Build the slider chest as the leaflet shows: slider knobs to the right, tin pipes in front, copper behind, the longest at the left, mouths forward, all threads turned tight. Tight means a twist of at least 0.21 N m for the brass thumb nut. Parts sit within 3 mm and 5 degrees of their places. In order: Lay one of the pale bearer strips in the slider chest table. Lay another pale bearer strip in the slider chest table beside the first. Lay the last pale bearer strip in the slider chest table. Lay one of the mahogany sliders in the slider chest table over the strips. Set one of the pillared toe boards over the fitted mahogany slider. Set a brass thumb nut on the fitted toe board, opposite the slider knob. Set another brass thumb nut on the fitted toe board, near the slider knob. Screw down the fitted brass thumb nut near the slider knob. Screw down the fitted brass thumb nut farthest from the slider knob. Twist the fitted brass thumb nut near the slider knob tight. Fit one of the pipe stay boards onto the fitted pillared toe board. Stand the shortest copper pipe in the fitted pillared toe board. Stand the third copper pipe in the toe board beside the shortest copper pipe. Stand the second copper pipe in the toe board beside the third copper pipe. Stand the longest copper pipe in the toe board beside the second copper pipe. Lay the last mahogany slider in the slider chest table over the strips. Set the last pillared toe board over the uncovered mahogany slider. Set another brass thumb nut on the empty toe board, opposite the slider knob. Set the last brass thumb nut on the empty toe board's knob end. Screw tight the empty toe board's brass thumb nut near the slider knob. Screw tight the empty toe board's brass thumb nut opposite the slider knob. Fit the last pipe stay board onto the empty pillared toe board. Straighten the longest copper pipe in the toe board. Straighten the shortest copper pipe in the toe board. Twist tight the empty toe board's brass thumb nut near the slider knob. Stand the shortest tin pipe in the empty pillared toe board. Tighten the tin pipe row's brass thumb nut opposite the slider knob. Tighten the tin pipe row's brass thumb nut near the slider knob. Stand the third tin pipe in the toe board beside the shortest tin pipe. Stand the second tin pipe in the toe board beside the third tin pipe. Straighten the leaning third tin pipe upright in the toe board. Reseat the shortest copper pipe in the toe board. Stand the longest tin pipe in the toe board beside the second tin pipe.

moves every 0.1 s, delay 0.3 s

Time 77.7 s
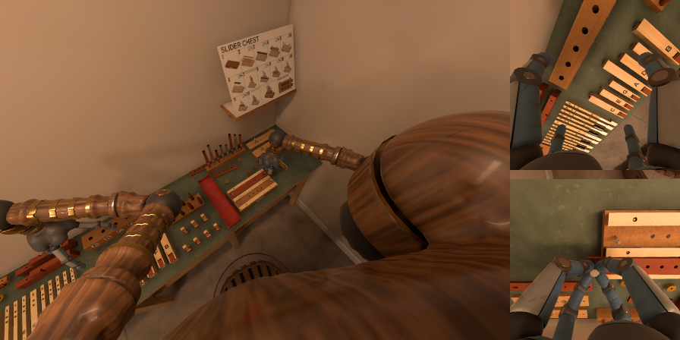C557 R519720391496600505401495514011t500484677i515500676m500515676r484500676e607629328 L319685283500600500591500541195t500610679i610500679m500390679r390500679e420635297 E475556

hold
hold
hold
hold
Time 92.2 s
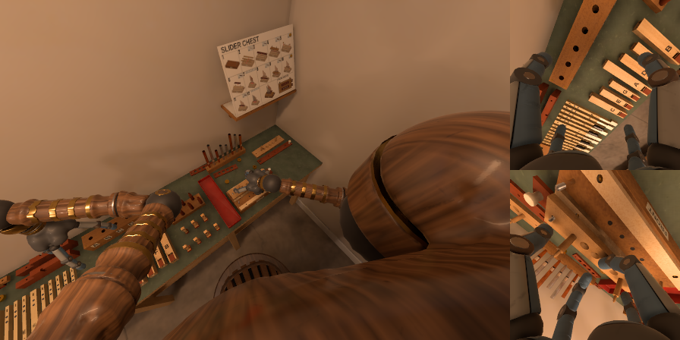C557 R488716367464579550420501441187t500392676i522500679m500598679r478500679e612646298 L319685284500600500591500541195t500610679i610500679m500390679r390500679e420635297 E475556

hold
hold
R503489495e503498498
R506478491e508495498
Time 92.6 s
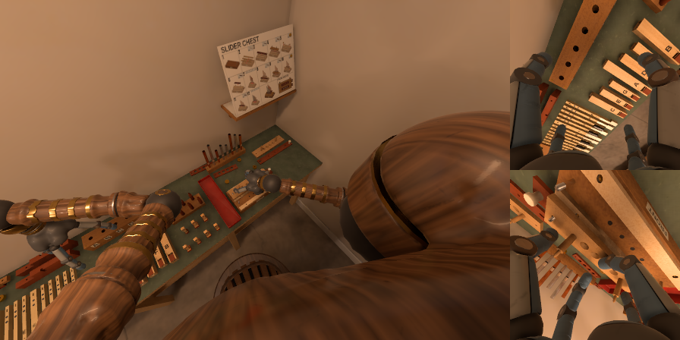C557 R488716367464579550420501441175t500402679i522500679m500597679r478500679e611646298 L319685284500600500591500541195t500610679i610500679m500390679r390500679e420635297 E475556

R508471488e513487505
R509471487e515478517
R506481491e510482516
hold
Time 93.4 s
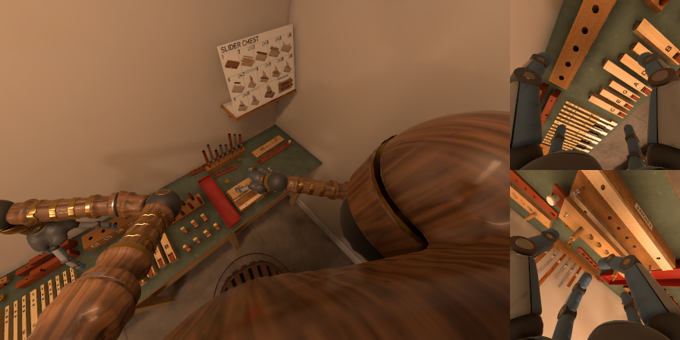C557 R492703362464579550420501441174t500403679i522500679m500597679r478500679e618639301 L319685284500600500591500541195t500610679i610500679m500390679r390500679e420635297 E475556

Rt500519505m500481502
Rt500516504m500485502
Rt500520502m500486502
Rt500526499m500487502
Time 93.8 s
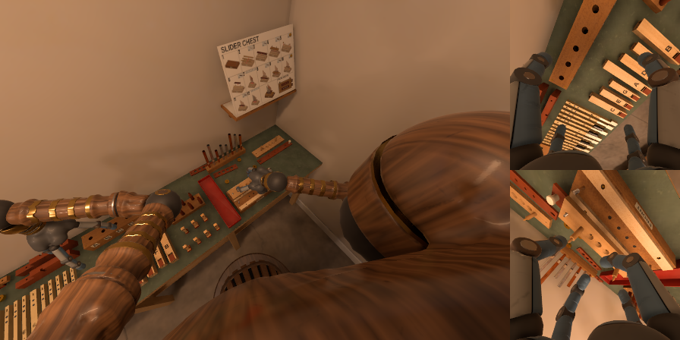C557 R492703362464579550420501441138t500427680i528500679m500585680r472500678e618639301 L319685284500600500591500541195t500610679i610500679m500390679r390500679e420635297 E475556

Rt500526497m500487501
Rt500524496m500486500
Rt500522496m500486500
Rt500521495m500487500
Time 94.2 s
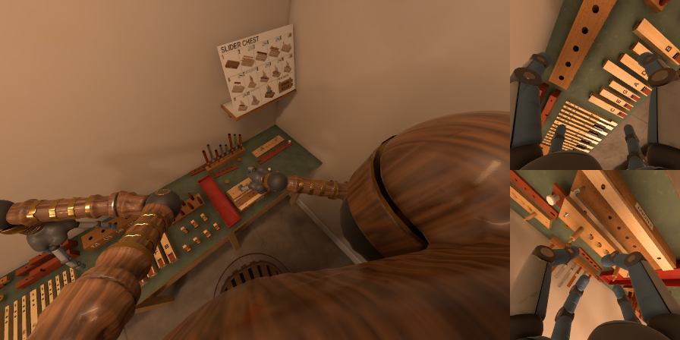C557 R492703362464579550420501441098t500450683i530500679m500568682r470500679e618639301 L319685284500600500591500541195t500610679i610500679m500390679r390500679e420635297 E475556

Rt500521493m500487500
Rt500521492m500487499
R499499500499501500500t500521491m500487499
R495498509494505501500t500520490m500486498
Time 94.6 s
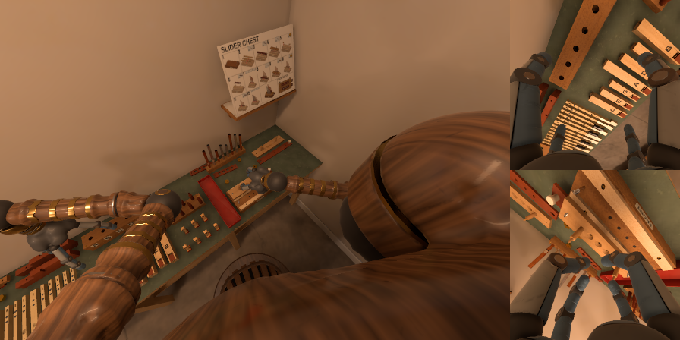C557 R492703362464579550420501441059t500475678i530500679m500554682r470500679e618639301 L319685284500600500591500541195t500610679i610500679m500390679r390500679e420635297 E475556

R491497518490510503500t500519488m500487497
R489497522488512503500t500517488m500488497
R490499523487513503500t500511490
R491501522487513502500t500506493
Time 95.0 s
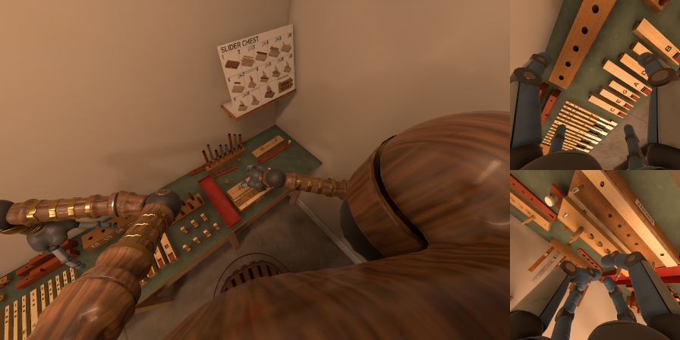C557 R491703365465581547417496445012t500504666i530500679m500537681r470500679e616640303 L319685284500600500591500541195t500610679i610500679m500390679r390500679e420635297 E475556

R491503521488513502500t500502495
R492506520489514502500t500501496e469515509
R493508520489514501500t500501496e469514508
R495510519489514501500
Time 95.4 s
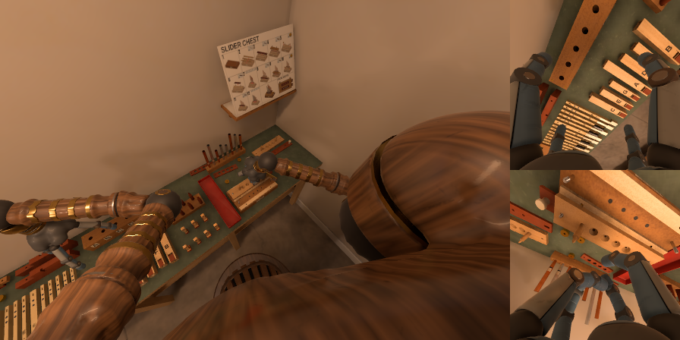C557 R487704375470588537408484464000t500519654i530500679m500527679r470500679e606645309 L320685284500600500591500541195t500610679i610500679m500390679r390500679e420635297 E475556

R497512518490514500500t500501499
R500513517490515500500
R502514517490515500500t500500501
R504516515490515500500t500500501
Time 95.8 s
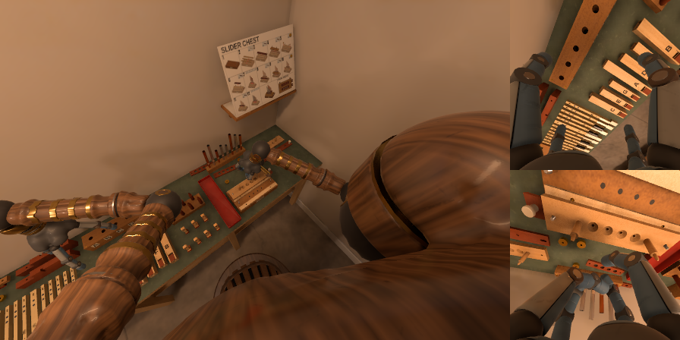C557 R484708383474593527404477485000t500520650i530500679m500527679r470500679e594651313 L320685283500600500591500541195t500610679i610500679m500390679r390500679e420635297 E475556

R505517514491515499500t500499502
R505517514491515499500t500499502
R504518513492514499500t500499503
R501522510493512499500
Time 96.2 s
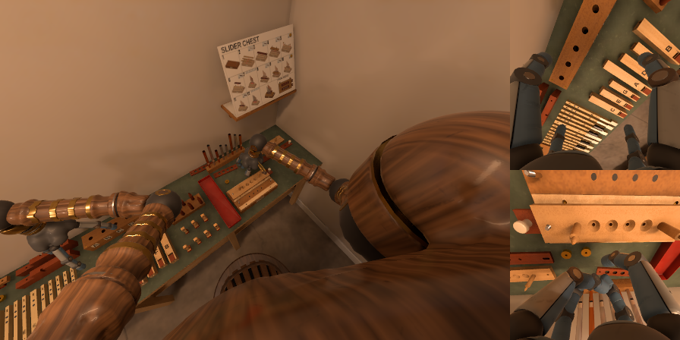C557 R486716391480597516404478514000t500520651i530500679m500527679r470500679e584653316 L320685283500600500591500541195t500610679i610500679m500390679r390500679e420635296 E475556

R498523506496509499500
R499515502498505499500
R500504500
hold
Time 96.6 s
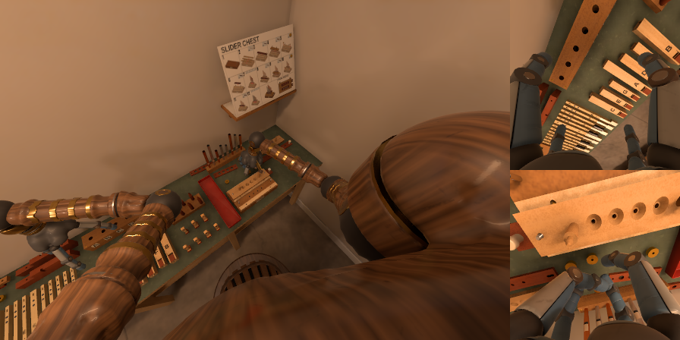C557 R487725396484598507408482536000t500519654i530500679m500527679r470500679e577654320 L320685283500600500591500541195t500610679i610500679m500390679r390500679e420635296 E475556

hold
R501506499501500500500
R501513500
R501515500
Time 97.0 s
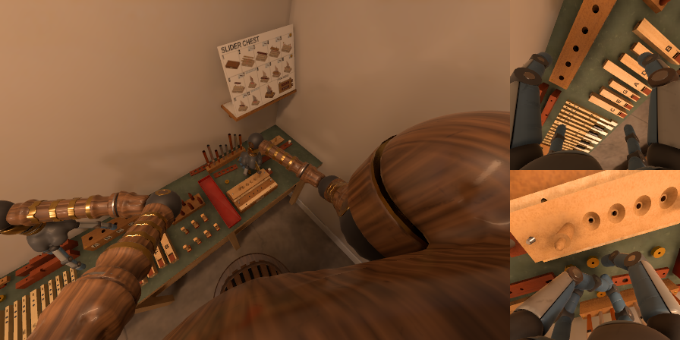C557 R487728396484599506409483538000t500519654i530500679m500527679r470500679e574654321 L320685283500600500591500541195t500610679i610500679m500390679r390500679e420635296 E475556

R500512499e498500502
R500506498
R501501499
hold
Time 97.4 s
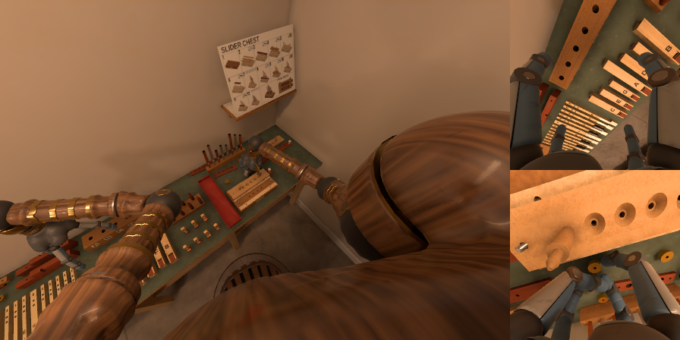C557 R487733396484599507409483538000t500519654i530500679m500527679r470500679e574655320 L320685283500600500591500541195t500610679i610500679m500390679r390500679e420635296 E475556

hold
Ri492500500r508500500
hold
Ri492500500r508500500
Ri492500500r508500500
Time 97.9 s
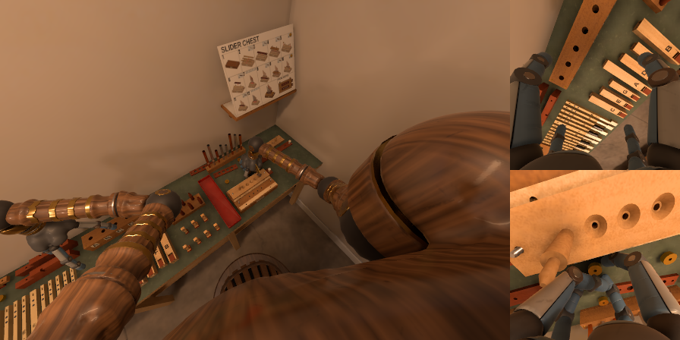C557 R487734396484599507409483538000t500519654i530500679m500527679r470500679e574655320 L320685283500600500591500541195t500610679i610500679m500390679r390500679e420635297 E475556

Ri492500499r508500499
Ri492501499r508500499
Ri492501499r508500499
Rr508500499
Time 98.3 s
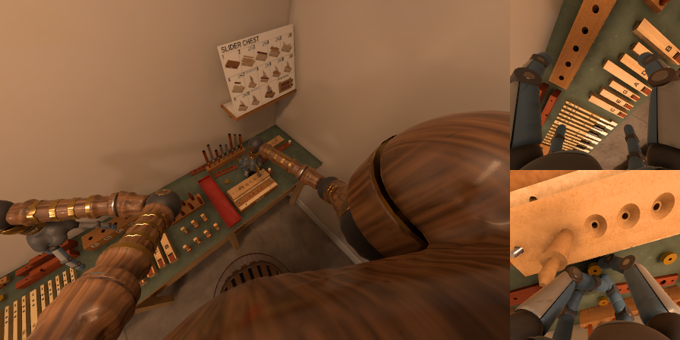C557 R487734396484599507409483538000t500519654i522500680m500527679r478500680e574655320 L320685283500600500591500541195t500610679i610500679m500390679r390500679e420635297 E475556

Ri491501498r509499498
Rt500500498i489501496r511499496
Rt500500499
hold
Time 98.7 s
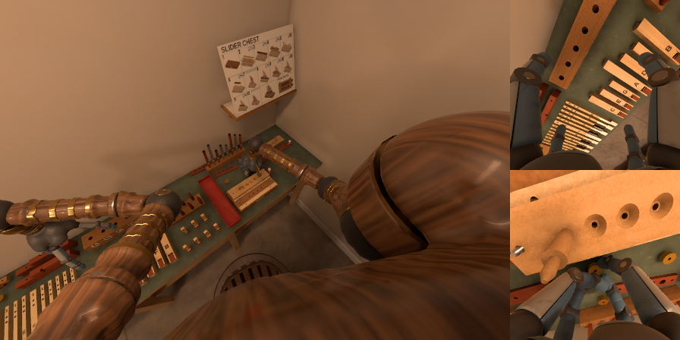C557 R487734397484599507409483538000t500519654i521500682m500527679r479501682e574655320 L320685283500600500591500541195t500610679i610500679m500390679r390500679e420635297 E475556

R500499499
R500493499
R498486497
R491478489500498500500
R482472479500496500500
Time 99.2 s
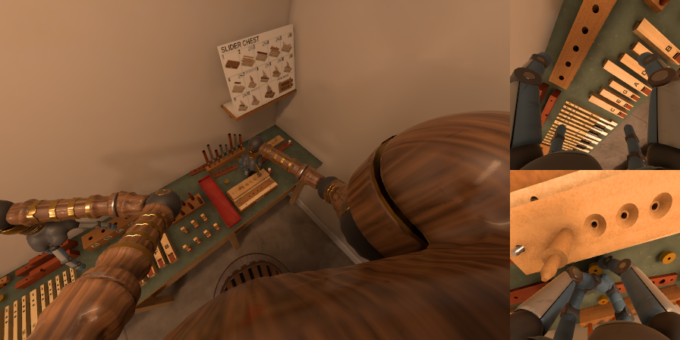C557 R487733396484599507409483538000t500519653i520501683m500527679r479501683e574655320 L320685283500600500591500541195t500610679i610500679m500390679r390500679e420635297 E475556

R476472470500495500500
R472475465500494500500e493500503
R471478461499493500500e492500504
R472479459499493500500e490501502
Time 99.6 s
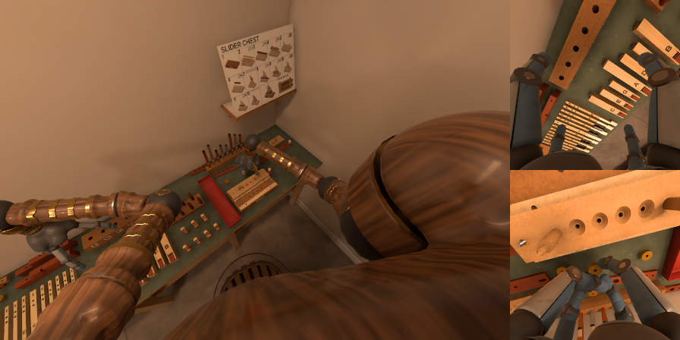C557 R481723390484598507408483535000t500519653i520501683m500527679r479500683e574655320 L320685283500600500591500541195t500610679i610500679m500390679r390500679e420635296 E475556

R476482455499493500500e491504497
R480484452500493500500e494505494
R487488451500492500500
R494493452500493500500
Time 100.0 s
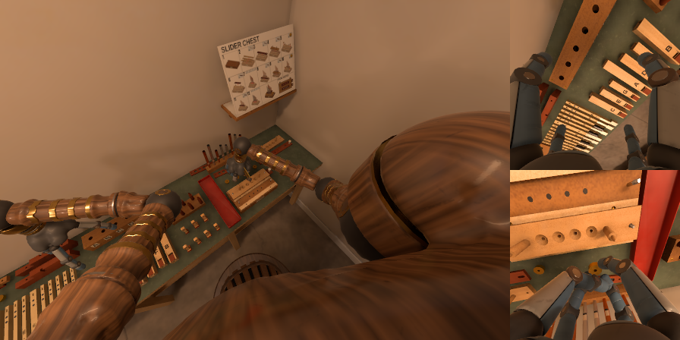C557 R469714373483599505405483525000t500519653i520501683m500527679r479500683e572656320 L320685283500600500591500541195t500610679i610500679m500390679r390500679e420635296 E475556

R500503466499495500500
R504511482499497500500
R503510493
hold
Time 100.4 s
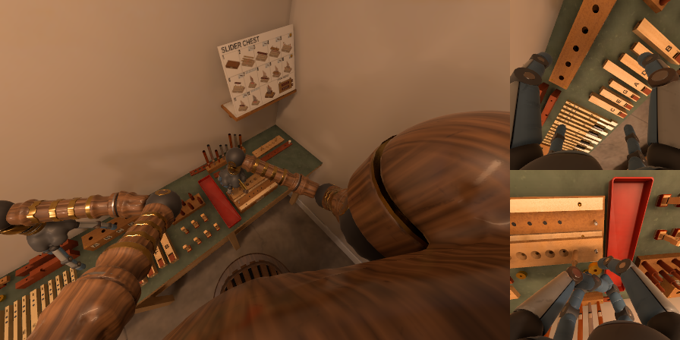C557 R464710353483598504403482515000t500519653i520501683m500527679r479500683e571659315 L320685283500600500591500541195t500610679i610500679m500390679r390500679e421635297 E475556

hold
R501499499
hold
R502502499
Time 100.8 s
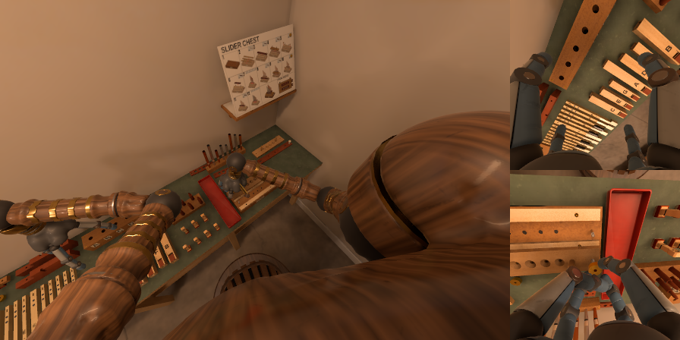C557 R464714350483598503402483514000t500519653i520501683m500527679r479500683e573661311 L320685283500600500591500541195t500610679i610500679m500390679r390500679e420635297 E475556

R503504499
R502505499
R501505499
R501505499
R501505499
